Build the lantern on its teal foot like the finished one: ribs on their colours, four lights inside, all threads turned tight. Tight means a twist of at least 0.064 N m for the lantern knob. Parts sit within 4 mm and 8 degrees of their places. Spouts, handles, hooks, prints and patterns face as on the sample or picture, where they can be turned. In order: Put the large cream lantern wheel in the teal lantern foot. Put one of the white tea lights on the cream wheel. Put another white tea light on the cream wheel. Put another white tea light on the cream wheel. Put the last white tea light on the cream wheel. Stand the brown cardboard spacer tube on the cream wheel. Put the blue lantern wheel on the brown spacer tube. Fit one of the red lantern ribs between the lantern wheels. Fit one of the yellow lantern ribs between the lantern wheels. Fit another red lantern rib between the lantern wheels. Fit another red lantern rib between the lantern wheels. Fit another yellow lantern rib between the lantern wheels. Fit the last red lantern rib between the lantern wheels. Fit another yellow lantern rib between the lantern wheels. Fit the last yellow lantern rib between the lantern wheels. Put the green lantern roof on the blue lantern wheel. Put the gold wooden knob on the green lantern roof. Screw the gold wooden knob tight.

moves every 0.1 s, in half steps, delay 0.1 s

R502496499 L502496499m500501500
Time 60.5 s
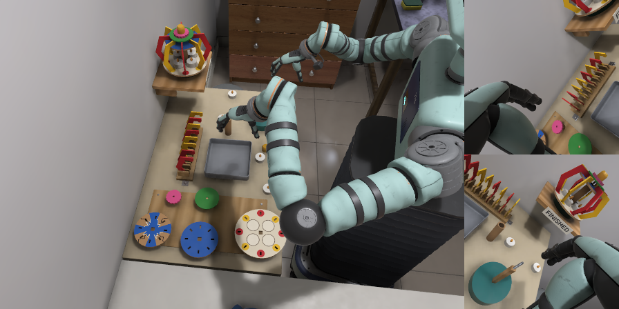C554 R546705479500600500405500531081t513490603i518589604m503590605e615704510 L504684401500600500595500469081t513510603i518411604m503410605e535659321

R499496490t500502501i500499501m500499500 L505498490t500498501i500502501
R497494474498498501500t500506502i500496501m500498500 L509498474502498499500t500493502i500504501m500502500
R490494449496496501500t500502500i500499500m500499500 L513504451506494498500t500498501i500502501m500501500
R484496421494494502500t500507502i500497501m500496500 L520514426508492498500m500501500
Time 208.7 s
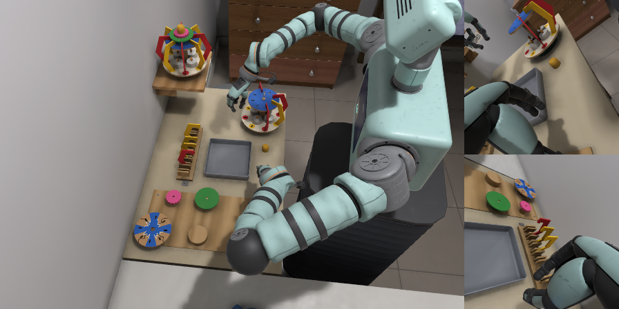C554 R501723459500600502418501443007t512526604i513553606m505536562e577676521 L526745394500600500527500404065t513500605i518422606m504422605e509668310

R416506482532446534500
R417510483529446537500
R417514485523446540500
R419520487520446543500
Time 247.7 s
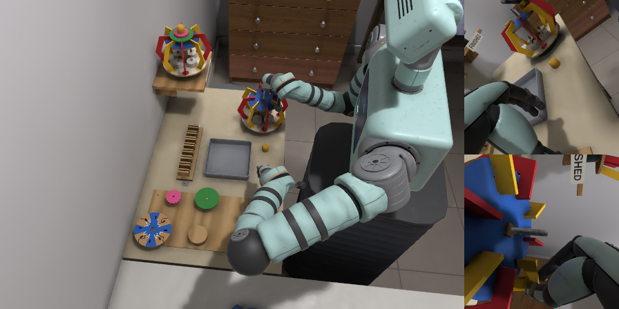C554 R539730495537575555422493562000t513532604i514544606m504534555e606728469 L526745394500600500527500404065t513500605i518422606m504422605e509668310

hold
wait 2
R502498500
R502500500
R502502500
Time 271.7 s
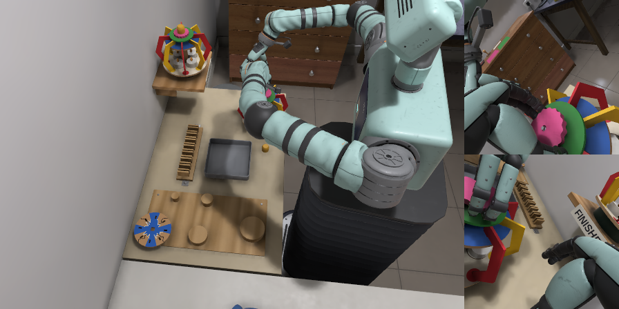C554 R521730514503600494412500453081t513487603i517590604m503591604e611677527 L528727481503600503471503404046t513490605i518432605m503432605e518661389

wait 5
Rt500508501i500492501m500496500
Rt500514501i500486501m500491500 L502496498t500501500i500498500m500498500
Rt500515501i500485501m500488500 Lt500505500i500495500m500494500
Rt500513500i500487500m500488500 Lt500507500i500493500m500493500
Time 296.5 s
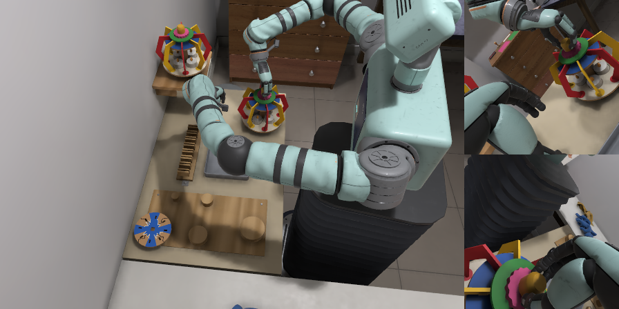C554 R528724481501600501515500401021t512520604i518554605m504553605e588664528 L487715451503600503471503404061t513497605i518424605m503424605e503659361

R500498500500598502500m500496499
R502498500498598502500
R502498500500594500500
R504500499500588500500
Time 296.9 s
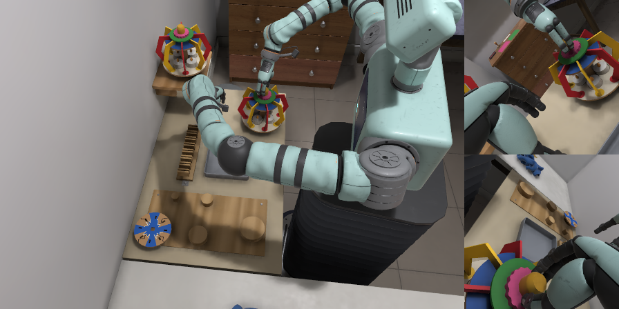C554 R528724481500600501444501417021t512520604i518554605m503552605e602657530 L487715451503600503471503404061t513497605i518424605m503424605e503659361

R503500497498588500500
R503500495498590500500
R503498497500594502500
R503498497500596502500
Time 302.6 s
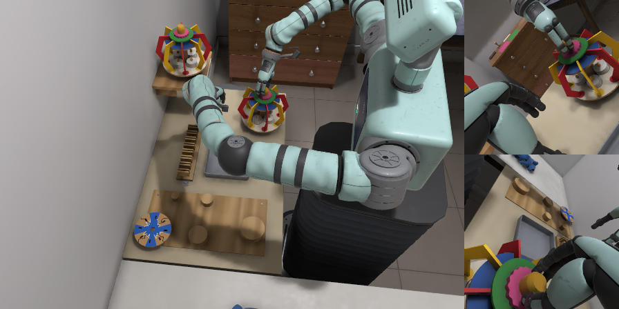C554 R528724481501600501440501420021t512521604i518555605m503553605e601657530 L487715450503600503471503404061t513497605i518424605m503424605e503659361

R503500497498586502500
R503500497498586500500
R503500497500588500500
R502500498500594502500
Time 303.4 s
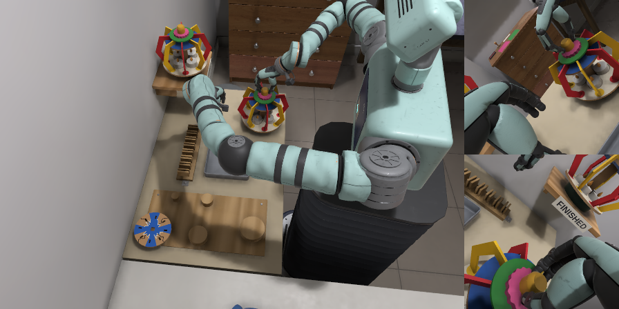C554 R528724482500600499410500543021t512521604i518555605m503554605e600669529 L487715451503600503471503404061t513497605i518424605m503424605e503659361

R501498496502546500500
hold
R502498498502506500500
hold
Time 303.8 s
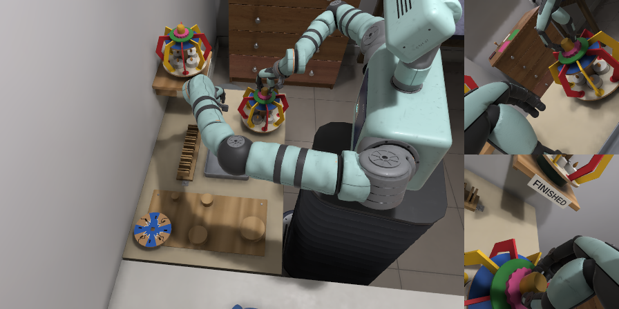C554 R528724482500600500425500566021t512521604i518555605m503553605e592676526 L487715451503600503471503404061t513497605i518424605m503424605e503659361

hold
R501498496500498500500t501507499i500495499m500497499
R501496496500494500500t500501500i500499500m500499500
R502496498500482500500t500499500i500501500m500501500
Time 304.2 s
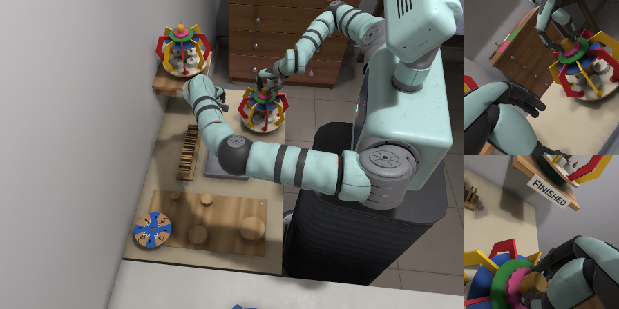C554 R528724482500600500425500566021t512521604i518555606m503553605e592676525 L487715451503600503471503404061t513497605i518424605m503424605e503659361

R502496498500466500500t500499500i500502500m500502500
R503496495500436500500t500498500i500502500m500503500
R503496495500408500500t500498500i500503500m500503500
R503496497500396500500t500497500i500503500m500503500
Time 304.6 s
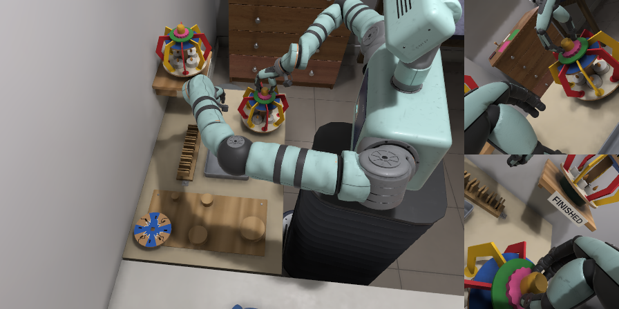C554 R529724481501600500406501534026t512519605i518558606m503557606e598671528 L487715451503600503471503404061t513497605i518424605m503424605e503659361

R502496498498394500500t500499500
R502496498498400500500i500502500m500502500
R500494500498408500500
R498494500498412500500m500502500
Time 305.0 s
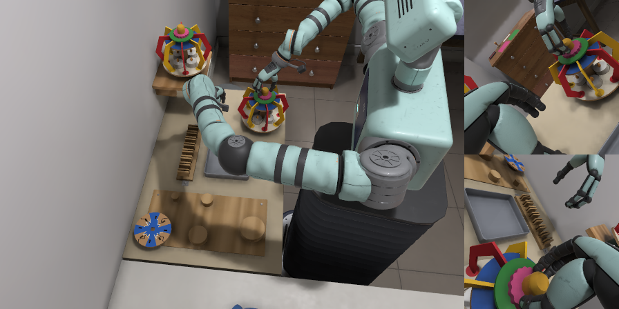C554 R529724481501600501409502458030t512517605i518561606m503559606e606656531 L487715451503600503471503404061t513497605i518424605m503424605e503659361

R498496498498412502500
R499496496498408500500
R503494495498400500500
R503494495498396500500
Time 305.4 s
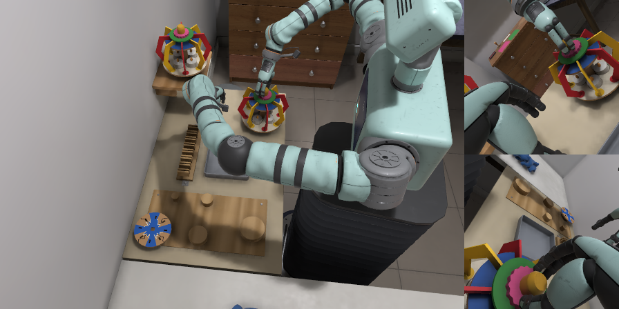C554 R529724482501600501456501410031t512517605i518561606m503561606e601655530 L487715451503600503471503404061t513497605i518424605m503424605e503659361

R503496495500394500500
R501496496500392500500
R502498498502392500500
R502498498502398500500e418504471
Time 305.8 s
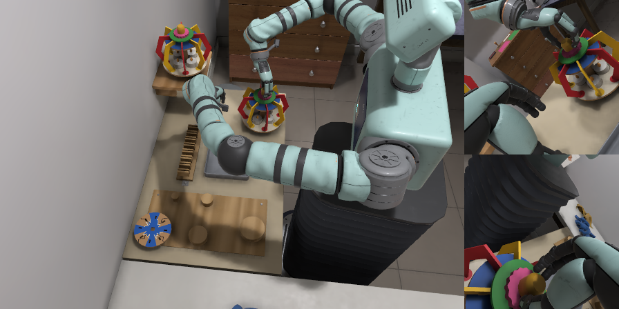C554 R529724481500600499534499406031t512517605i518561606m503561606e586664527 L487715451503600503471503404061t513497605i518424605m503424605e503659361

R504496499502418500500
R504496499504444499500
R502496500504472501500
hold
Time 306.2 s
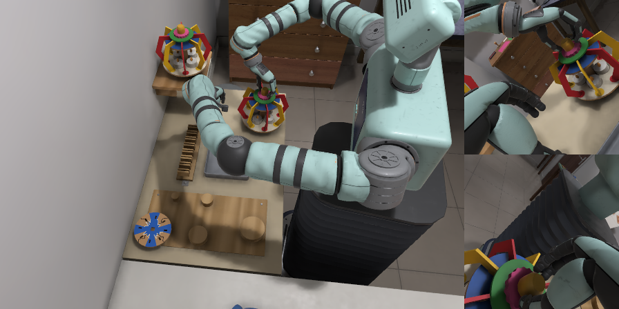C554 R529724481500600499578500437031t512517605i518561606m503561606e574664523 L487715451503600503471503404061t513497605i518424605m503424605e503658361

R503498497500498500500
hold
R502498498
R500496498502502500500t500504500i500494500m501495500
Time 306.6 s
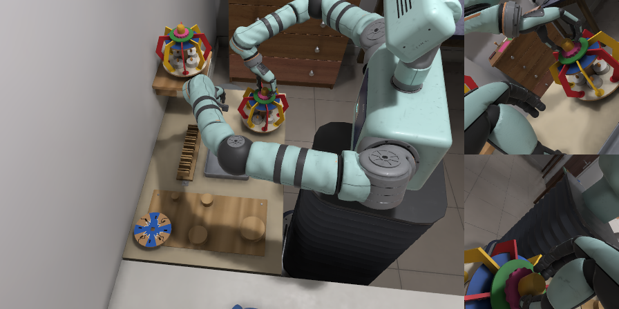C554 R529724481500600499579500438031t512517605i518561606m503561606e573664522 L487715451503600503471503404061t513497605i518424605m503424605e503658361

Rt500506500i500493500m501494500
R502498498500504500500i500493499m500494499
R502498498500504500500t501500500i500495500m500494500
R502498498500508500500i500498500m500494500
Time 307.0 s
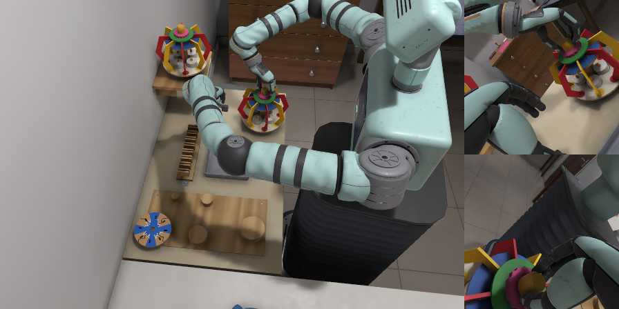C554 R529724481500600500577500437023t512520605i518556606m504555605e573664522 L487715451503600503471503404061t513497605i518424605m503424605e503659361

R502498498500520500500t500502499i500497499m500500499
R502500498500538500500t500508498i499495498m500500498
R500500498500570500500t501513497i499492497m500498498
R500500498500594500500t501515497i499491498m500496499
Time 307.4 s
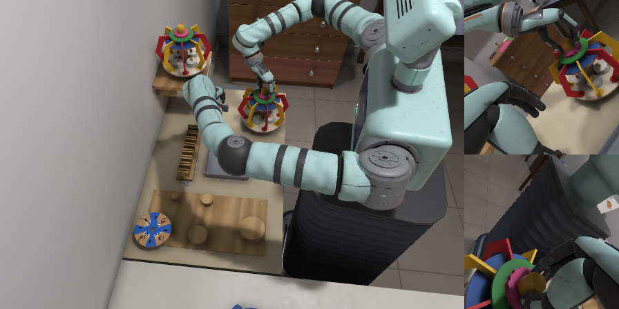C554 R529724481500600500561500421022t512520604i518555605m503554605e576664523 L487715451503600503471503404061t513497605i518424605m503424605e503659361

R502500498500602502500
R502500498500604502500t501513497i499491497
R502500498500604500500
R500500498500604500500t502513497
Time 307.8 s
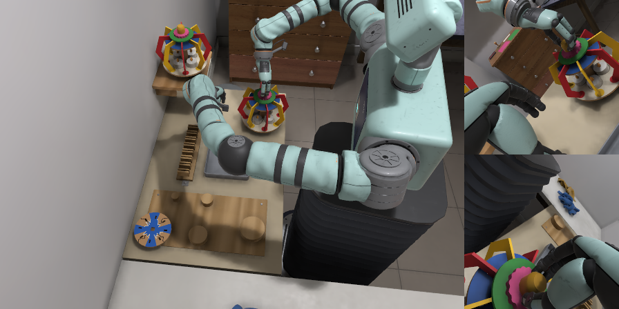C554 R529724481500600501488501401021t512521604i518555605m503553605e592661529 L487715451503600503471503404061t513497605i518424605m503424605e503659361

R500500500500602500500
R502500500500598502500
R503500497500592502500
R503500495498588500500e520520500
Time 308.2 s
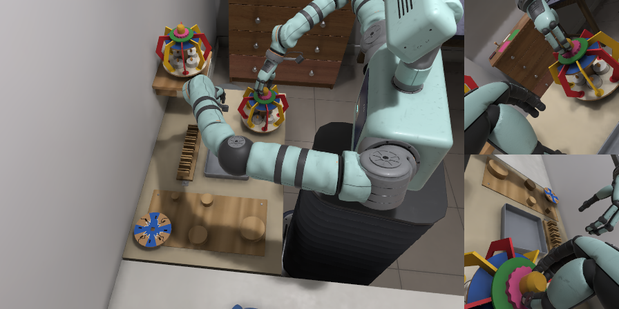C554 R528724481501600501423501437021t512521604i518555605m503553605e603653531 L487715450503600503471503404061t513497605i518424605m503424605e503659361

R501502496498592500500
R502500498500602502500
R502500498502606502500
R500500498502606502500
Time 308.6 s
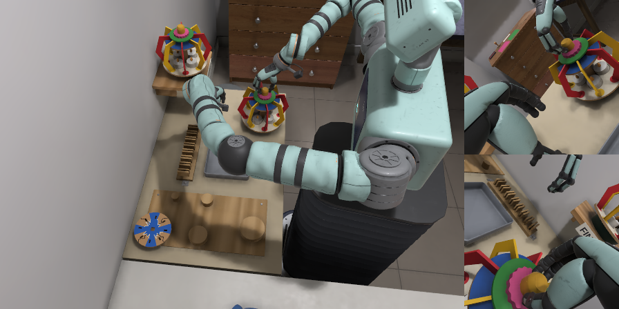C554 R528724482501600499400501504021t511521604i517555605m503554605e605660530 L487715451503600503471503404061t513497605i518424605m503424605e503659361

R500498498502590502500
R502500498502568502500
R502500498502542500500
hold
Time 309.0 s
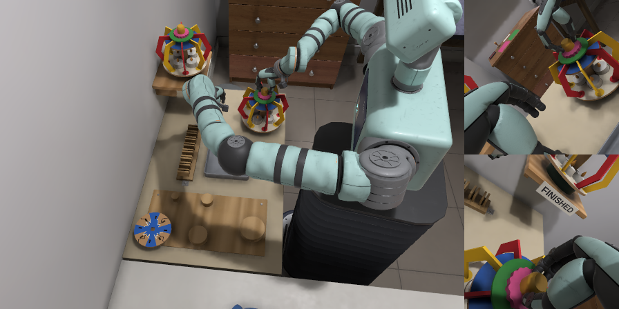C554 R528724482500600499420500560021t511521604i517555605m503554605e595675527 L487715451503600503471503404061t513497605i518424605m503424605e503659361

hold
R502498498502498500500t504511497i500492498
R502496498502494500500t502505499i500496499m500498499
R501496496502482500500t499500500i499500500m500501500
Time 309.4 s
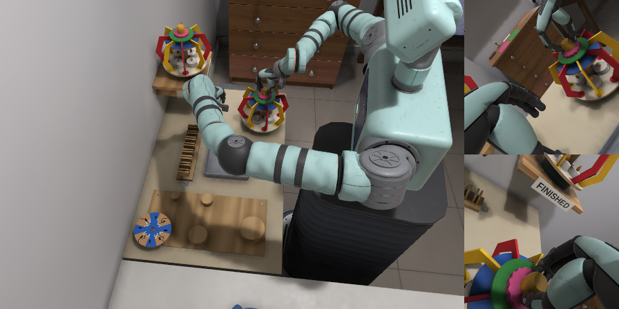C554 R528724482500600499421500562021t512521604i518555605m503554605e593676526 L487715451503600503471503404061t513497605i518424605m503424605e503659361

R499496496500468500500t499499500i500501500
R501496496500438500500t499498500i500502500m500502500
R503496497500410500500t500498500i500502500m500502500
R502496498500398500500t500497500i500504500m500503500
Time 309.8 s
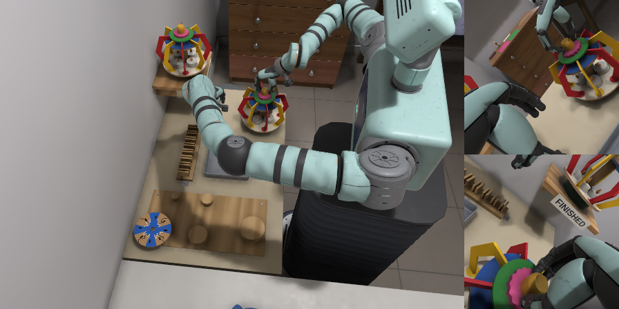C554 R528724481501600500405501530025t511519604i517557605m503556605e599671528 L487715451503600503471503404061t513497605i518424605m503424605e503659361

R502496498500396500500t500498500i500503500m500503500
R502496498498400500500t501499500m500504500
R500496498498406500500t501501500
R498496500498410502500t501501500
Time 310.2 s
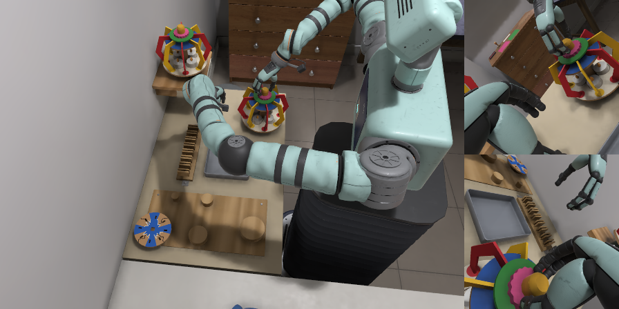C554 R529724481501600501410502456031t511517604i517560605m503560605e606656531 L487715451503600503471503404061t513497605i518424605m503424605e503659361

R500494500498408500500
R502494498498404500500t501500500
R501496494498398500500
R503496493500396500500
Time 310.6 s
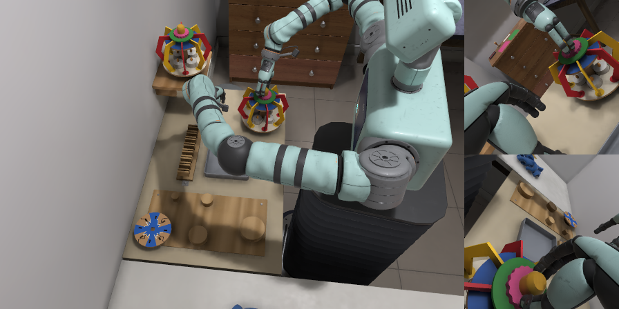C554 R528724482500600500461500408031t512518604i517560605m503561605e600657530 L487715451503600503471503404061t513497605i518424605m503424605e503659361

R503496495500396500500
R502496498500394500500
R502496498502394500500
R503498497502406500500
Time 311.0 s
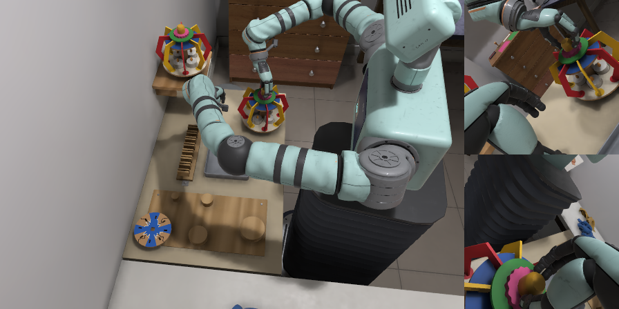C554 R528724481500600499538499408031t513518604i517560605m503561605e586665527 L487715451503600503471503404061t513497605i518424605m503424605e503659361

R504498499502428500500
R502496500502454500500
R502496498502478502500
hold
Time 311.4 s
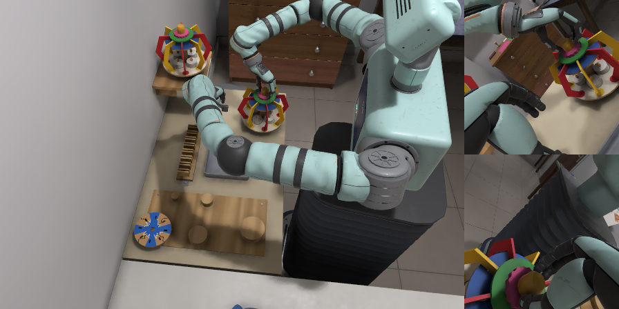C554 R529724481500600499576499435031t513518604i517560605m503561605e574666522 L487715451503600503471503404061t513497605i518424605m503424605e503658361

R502498498502500500500
hold
hold
R502496498500502500500t500505500i500495500m500494500
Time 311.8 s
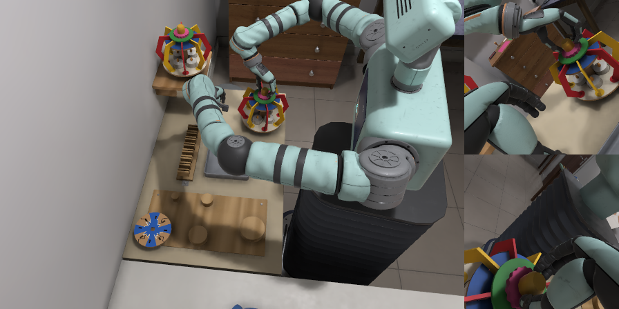C554 R529724481500600500576500436031t513518604i517560605m503561605e573666522 L487715451503600503471503404061t513497605i518424605m503424605e503659361

R503496497500504500500
R503496497502504500500t500505500i500495500m500494500
R502496498502506500500t500499500i500495500m500494500
R502498498500516500500i501500500m500494500
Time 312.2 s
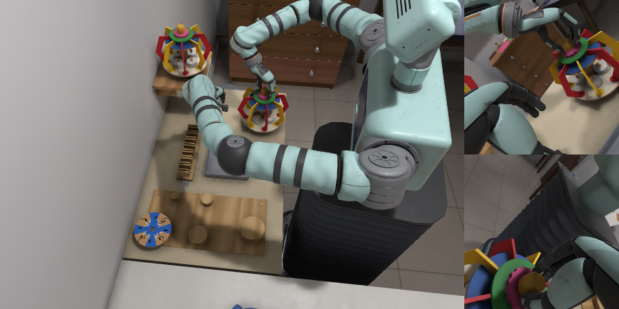C554 R529724481500600500575500434023t512520605i517556606m503555606e574666522 L487715451503600503471503404061t513497605i518424605m503424605e503659361

R502500498500532502500m500494500e521496510
R502500498500562500500t501506499i500496499m501499499
R502500500500590500500t501512498i499493498m501499498
R502500500500600500500t502516497i499491498m501498498
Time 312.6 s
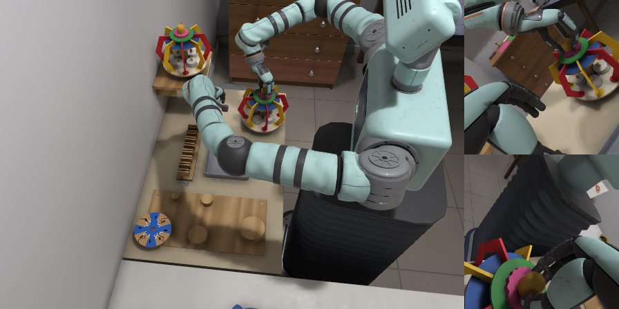C554 R528724481500600500547500412022t512519605i518555605m503552606e579665525 L487715451503600503471503404061t513497605i518424605m503424605e503659361

R502498500500602500500
R502498498500604502500m500496499
R503498497500604502500i500491497m500496498
R503500497500600500500
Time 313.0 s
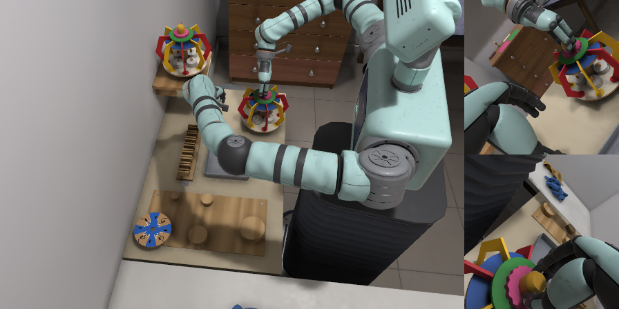C554 R528724481500600501471501404020t511521605i518555606m504553605e595661529 L487715451503600503471503404061t513497605i518424605m503424605e503659361

R502500500500598500500
R503500497498594502500
R505500495498590502500e525510501
R505500495498592500500t504513497m500496499
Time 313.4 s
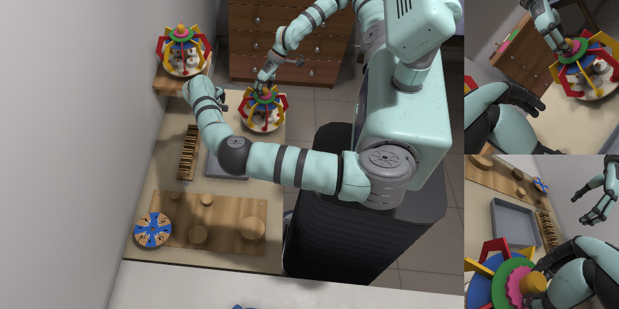C554 R528725482501600501419501441020t511521605i518555605m504553605e604654531 L487715451503600503471503404061t513497605i518424605m503424605e503659361

R502500498500600500500
R499500496500604502500
R501500496501604504500
R501498496502592502500
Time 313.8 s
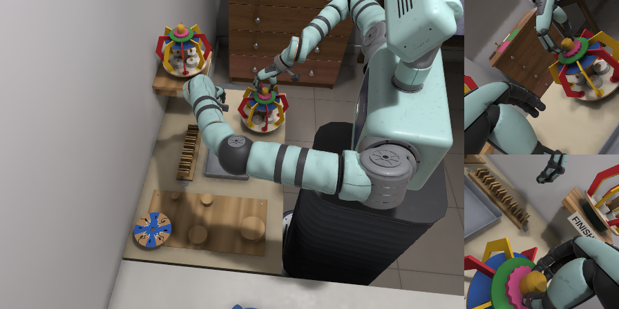C554 R528724482501600499402501520020t511521605i518555605m503553605e604664530 L487715451503600503471503404061t513497605i518424605m503424605e503659361

R501498496502570502500t505513497i499491498
R499498496502542502500
R501498496502518500500
hold
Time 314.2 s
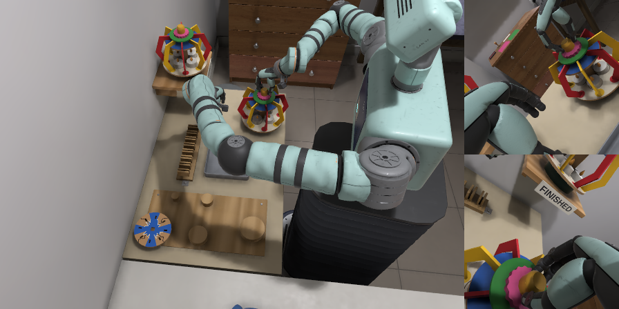C554 R528724482500600500420500560020t512521605i518555606m503552605e595676526 L487715451503600503471503404061t513497605i518424605m503424605e503659361

hold
Rt503512497m500497499
R499498496500498500500t502506499i500496499m500498500
R499498496500494500500t500499500i500501500m501500500
R502496498500484500500m500501500
